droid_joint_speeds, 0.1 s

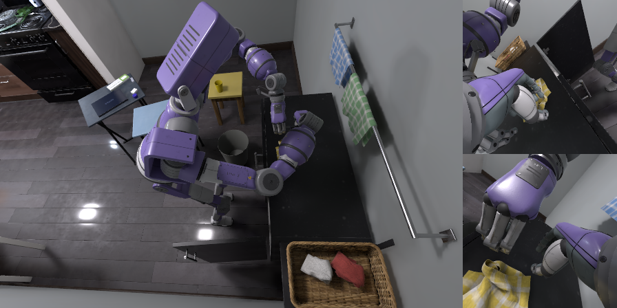R joints 92 11 -68 74 86 -62 -38, 521 127 879, 0 10 -99, 1 99 10, 30, tips 15 24 124, 21 70 125, 4 69 125, -12 69 122. L joints 116 62 -104 117 104 -43 -48, 425 132 879, 10 0 -100, 1 100 0, 30, tips 15 -25 124, 21 -70 125, 4 -69 125, -12 -70 121. Torso joints 403. Base. Camera 349 -537 1750, -14 52 -84, 99 3 -15

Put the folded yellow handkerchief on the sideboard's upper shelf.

[-0.03, 0.15, 0.05, 0.11, 0.04, -0.04, -0.05, 0.68, 0.000, 0.000, 0.000, 0.000, 0.000, 0.000, 0.000, 0.000, 0.000, 0.000, 0.000, 0.000, -0.08, -0.08, 0.06, -0.10, 0.15, 0.04, -0.09, 0.69, 0.000, 0.000, 0.000, 0.000, 0.000, 0.000, 0.000, 0.000, 0.000, 0.000, 0.000, 0.000, 0.000, 0.000, 0.000, 0.00]
